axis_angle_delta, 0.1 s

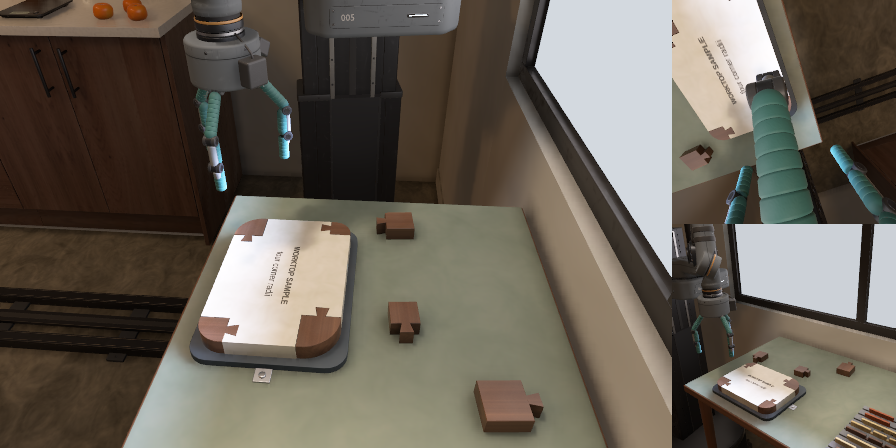R 421 -218 173, 0 0 -100, 24 -97 0, 128. Base. Camera 1110 -109 567, -80 5 -60, 7 100 -1

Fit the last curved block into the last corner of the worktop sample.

done
